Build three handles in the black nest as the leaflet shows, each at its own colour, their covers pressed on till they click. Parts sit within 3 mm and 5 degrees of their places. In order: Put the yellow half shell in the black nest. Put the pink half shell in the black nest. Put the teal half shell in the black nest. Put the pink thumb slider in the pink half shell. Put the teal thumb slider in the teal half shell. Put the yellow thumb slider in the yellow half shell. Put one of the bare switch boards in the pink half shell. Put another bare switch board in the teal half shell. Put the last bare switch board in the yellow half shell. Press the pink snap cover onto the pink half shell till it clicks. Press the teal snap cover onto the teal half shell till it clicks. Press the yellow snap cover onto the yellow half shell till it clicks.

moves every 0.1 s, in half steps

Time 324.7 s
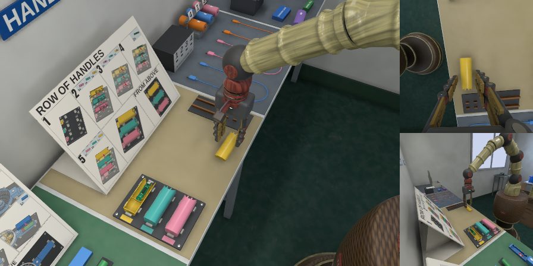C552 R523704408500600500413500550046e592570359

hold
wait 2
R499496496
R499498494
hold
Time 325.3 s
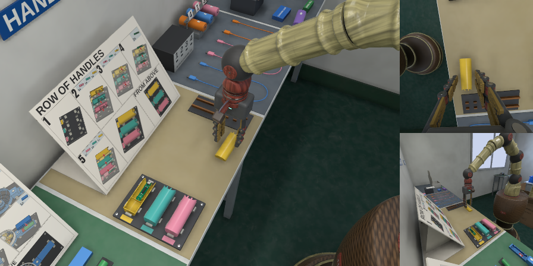C552 R523704407500600500413500550046e592571359

hold
hold
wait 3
R502510498
R504526499
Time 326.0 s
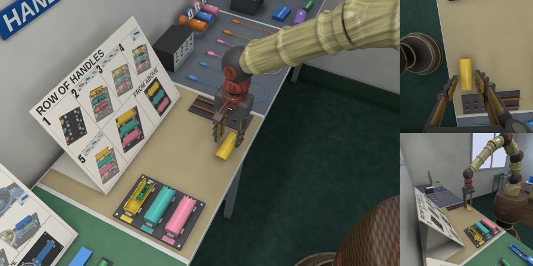C552 R523704407500600500413500550046e591571359

R504534499
R502528500
R500514500
R502504498
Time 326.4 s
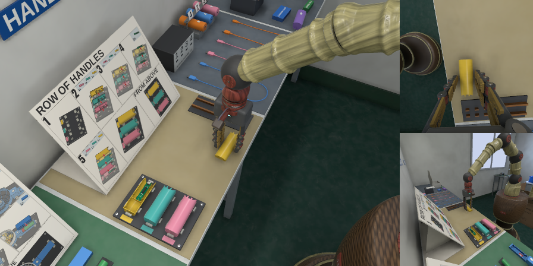C552 R523711407500600500413500550046e589574361

Re492496503
R503496496502500500484
hold
hold
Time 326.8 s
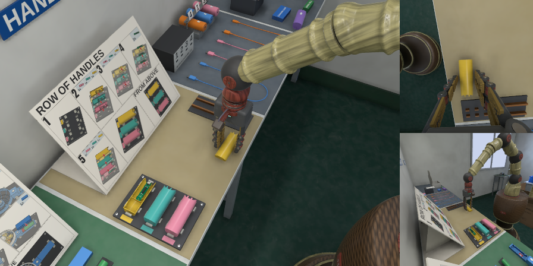C552 R523711407500600500414500550046e589573361

hold
hold
hold
hold
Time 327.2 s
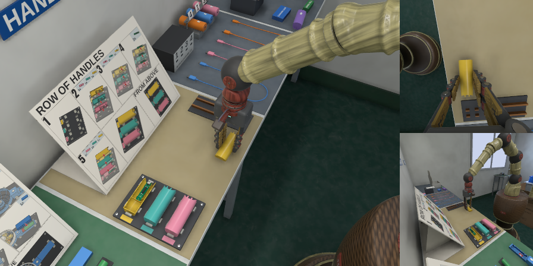C552 R523711407500600500413500550035e589573361

hold
R502496498500500502494
hold
hold
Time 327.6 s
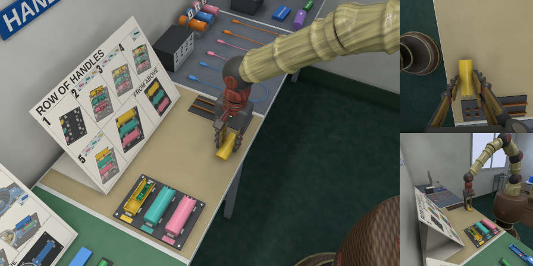C552 R523711407499600500413499550034e589573361

hold
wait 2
R500482498
R499466496
R486452488505500509500
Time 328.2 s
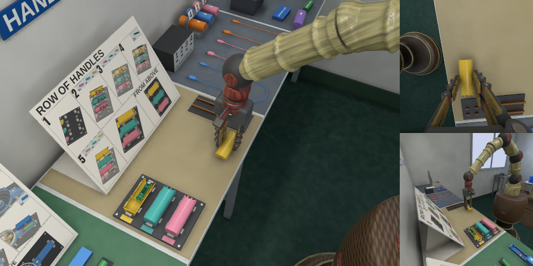C552 R523708407499600500413499550034e590572360

R469452476512500518500
R445452460517498527500
R427458445518498531500
R414466438515498534500
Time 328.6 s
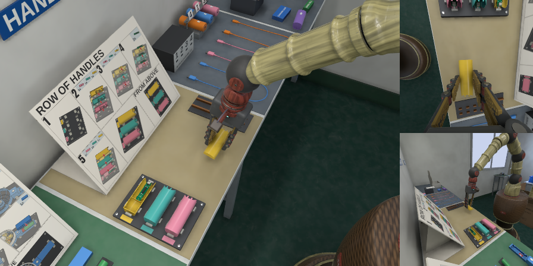C552 R513699400483598510415480549034e596566351

R410474435511496536500
R410482435506496527500
R412486437502496516500
R410490437495496505500
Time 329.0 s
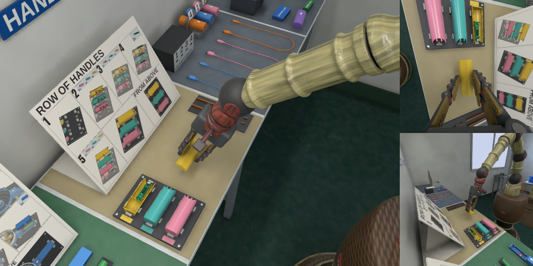C552 R494695387465593515419462545034e594565344

R412492435491496495500
R412496433488496482500
R414500436487496474500
R422506439486498470500
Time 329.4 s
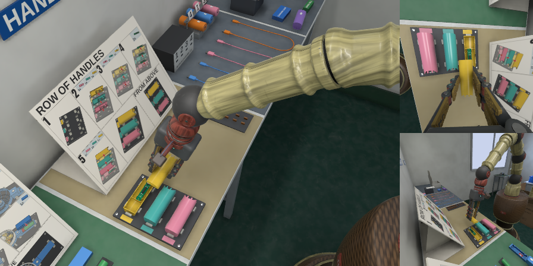C552 R478695375473596509415472545034e579572342

R431508446486498468500
R446510456490498470500
R460514468493498475500
R478516481496500485500
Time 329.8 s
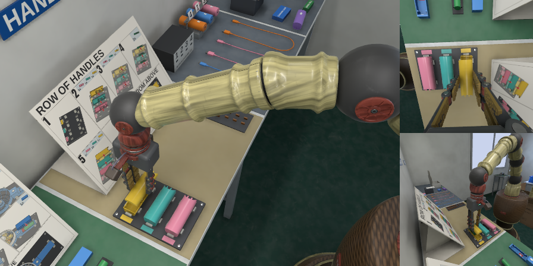C552 R464698364498600501411497545034e561587341

R493512493
R502504500
hold
hold
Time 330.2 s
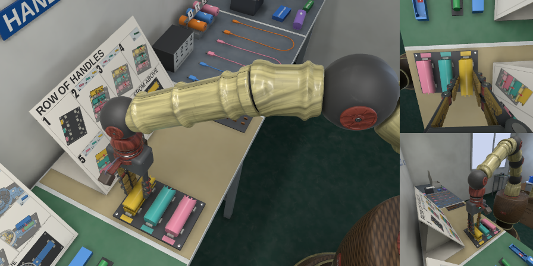C552 R463700362500600500411500545034e558589341

hold
hold
hold
R504496503
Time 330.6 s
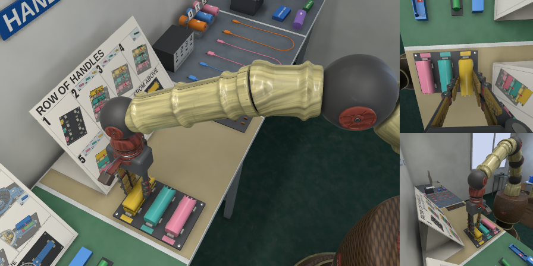C552 R462700363500600500411500545034e558590341

hold
hold
R502496502
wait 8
R504508501
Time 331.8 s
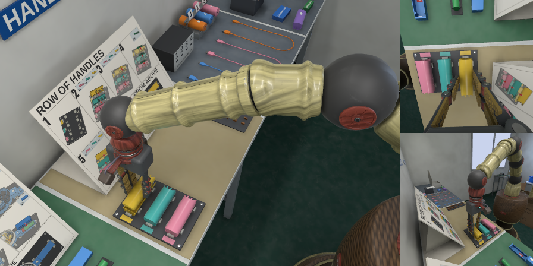C552 R462700363500600500411500545034e558590342

R504518501
R504522501
R502516500
R502516500
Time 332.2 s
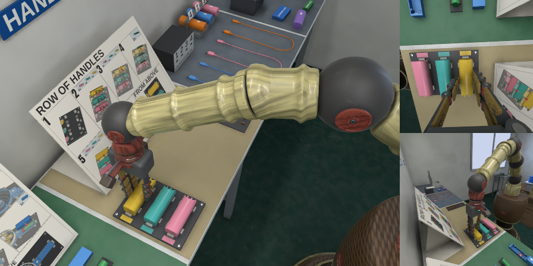C552 R462705363500600500411500545034e557591342

R502518500
R502526500
R502534500
hold
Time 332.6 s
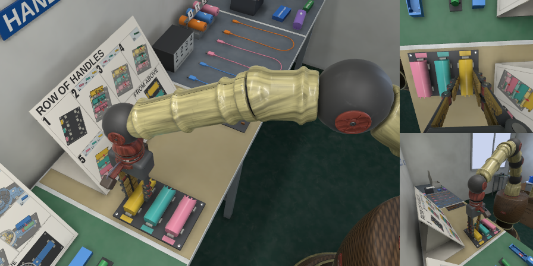C552 R462705363499600500411499545034e556592342

hold
R504518501
R504504501498500500511
R504502501
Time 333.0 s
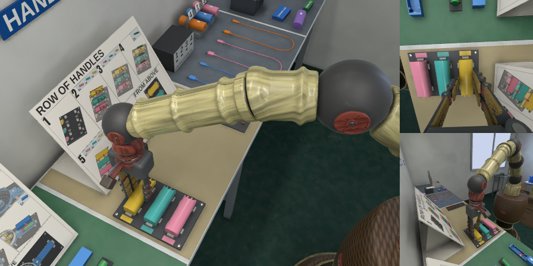C552 R462705363500600500411500545034e556593342

hold
R504502499
hold
R504490501
